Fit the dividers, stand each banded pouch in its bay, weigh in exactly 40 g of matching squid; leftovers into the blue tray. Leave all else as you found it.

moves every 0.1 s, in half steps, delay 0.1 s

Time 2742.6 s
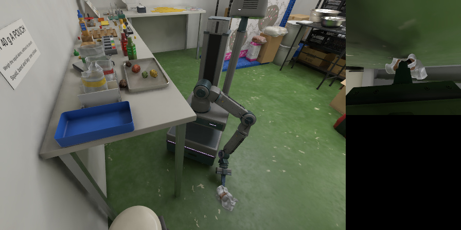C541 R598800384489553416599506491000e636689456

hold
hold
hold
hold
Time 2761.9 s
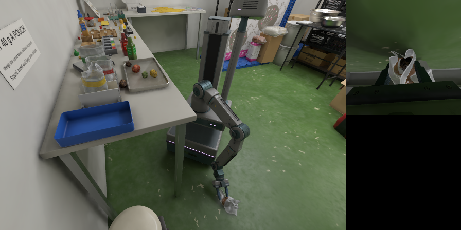C541 R595801361515559421597505522052e607682415

R500500500500500500490
hold
hold
R500494498
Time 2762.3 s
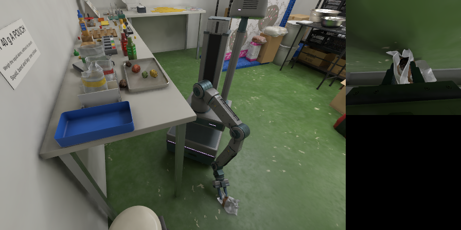C541 R595801361515559421597505522032e607682415

R501474496495502495500
R502452493489506490503
R502442493487506489500
R502444493487506491500
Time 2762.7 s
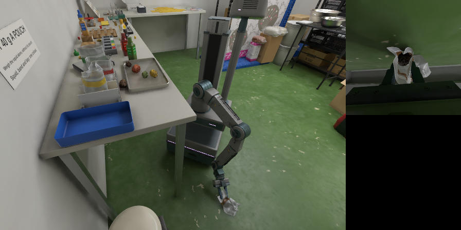C541 R595797361515556418598503521035e607679414

R501464496492502494497
hold
R498498499498500500496
hold
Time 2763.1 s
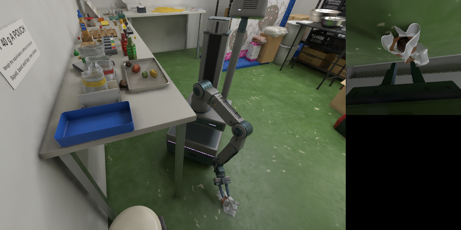C541 R595789360516550415598499518032e608674413

R500502500500500500503
hold
R500500500
hold
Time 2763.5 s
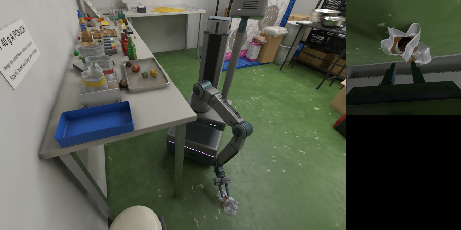C541 R595789360516550415598500518034e608675413

hold
hold
hold
hold
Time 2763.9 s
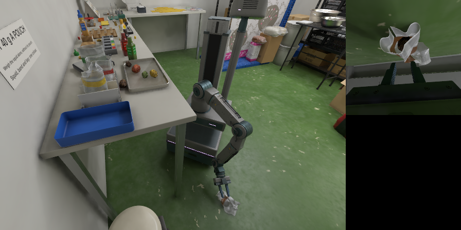C541 R595789360516550415598500518034e608675413

hold
hold
hold
hold
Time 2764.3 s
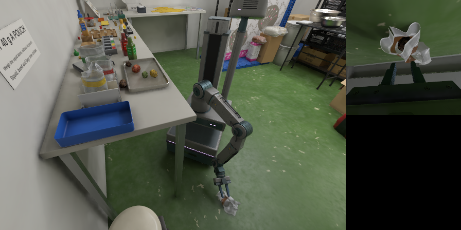C541 R595789360516550415598500518034e608675413

R500500500500500500497
R500500500500500500497
R500500500500500500497
hold
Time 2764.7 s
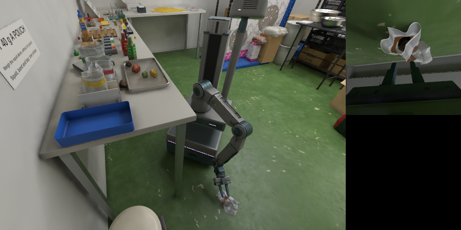C541 R595789360516550415598500518028e608675413

R500500500500500500497
hold
R500500500500500500497
hold
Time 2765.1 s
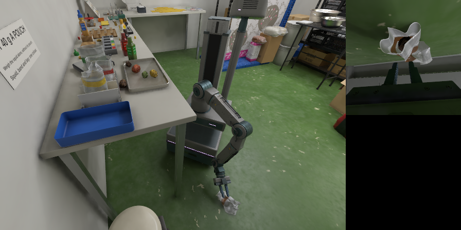C541 R595789360516550415598500518022e608675413

R500500500500500500497
hold
R500500500500500500497
hold
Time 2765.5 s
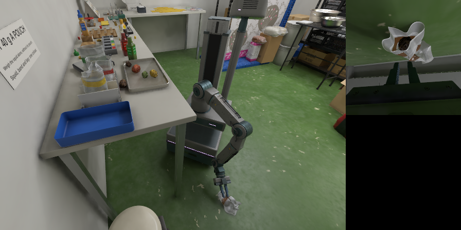C541 R595789360516550415598500518016e608675413

R500500500500500500497
hold
R500498500500500500497
hold
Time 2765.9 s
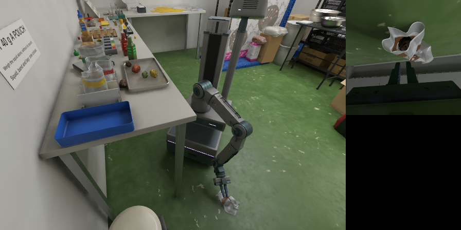C541 R595789360516550415598500518010e608675413

R500500500500500500497
hold
R500500500500500500497
hold
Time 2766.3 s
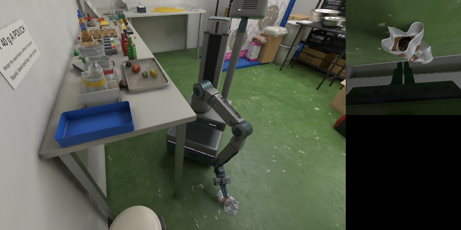C541 R595789360516550415598500518000e608675413

hold
hold
hold
hold
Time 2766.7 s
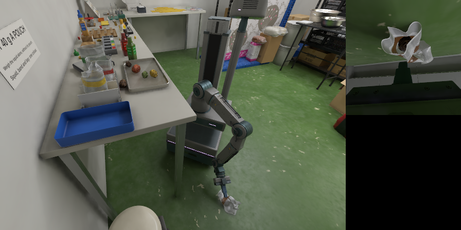C541 R595789360516550415598500518000e608675413

hold
hold
hold
hold
hold
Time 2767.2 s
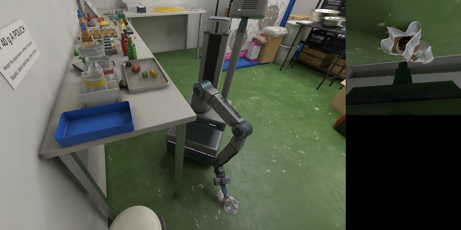C541 R595789360516550415598500518000e608675413

hold
hold
hold
hold
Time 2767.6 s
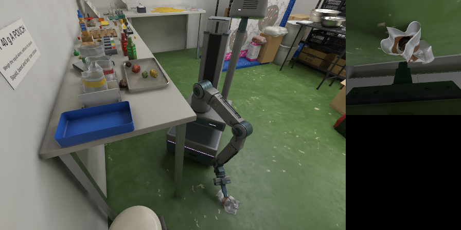C541 R595789360516550415598500518000e608675413

hold
hold
hold
hold
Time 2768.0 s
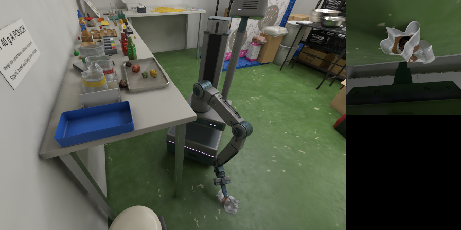C541 R595789360516550415598500518000e608675413

hold
hold
hold
hold
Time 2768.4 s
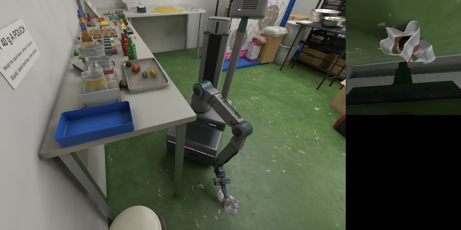C541 R595789360516550415598500518000e608675413

hold
hold
hold
hold
hold
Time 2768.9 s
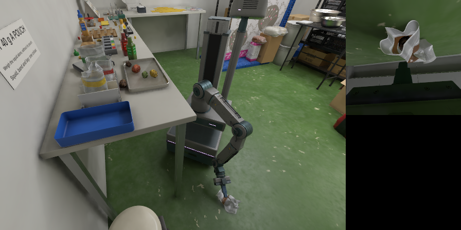C541 R595789360516550415598500518000e608675413

hold
hold
hold
hold
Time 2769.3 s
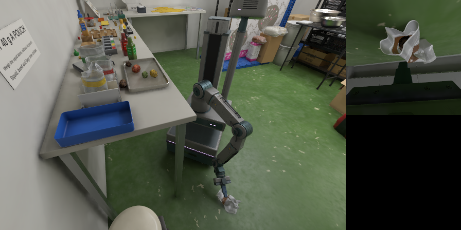C541 R595789360516550415598500518000e608675413

hold
hold
hold
hold
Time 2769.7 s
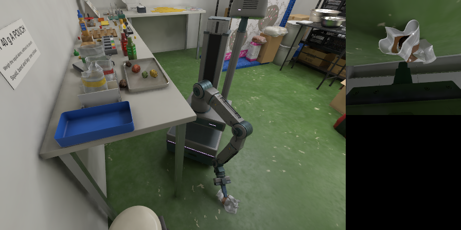C541 R595789360516550415598500518000e608675413

hold
hold
hold
hold
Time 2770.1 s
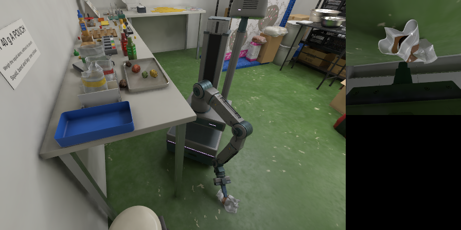C541 R595789360516550415598500518000e608675413

hold
hold
hold
hold
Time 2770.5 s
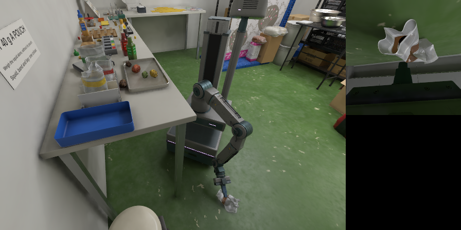C541 R595789360516550415598500518000e608675413

hold
hold
hold
hold
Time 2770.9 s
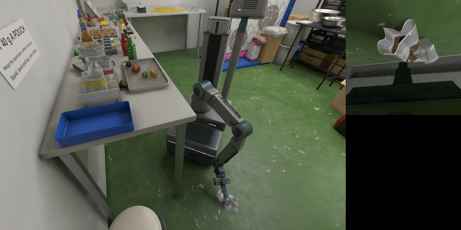C541 R595789360516550415598500518000e608675413

hold
hold
hold
hold
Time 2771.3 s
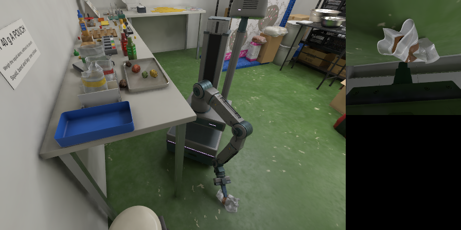C541 R595789360516550415598500518000e608675413

hold
hold
hold
hold
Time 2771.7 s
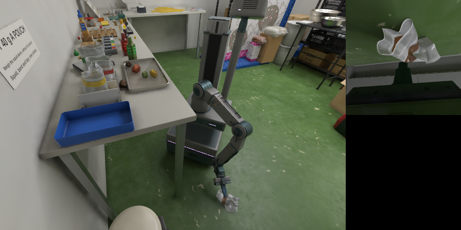C541 R595789360516550415598500518000e608675413

hold
hold
hold
hold
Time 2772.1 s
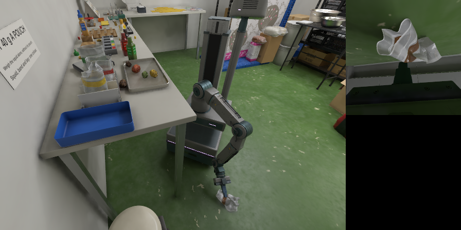C541 R595789360516550415598500518000e608675413

hold
hold
hold
hold
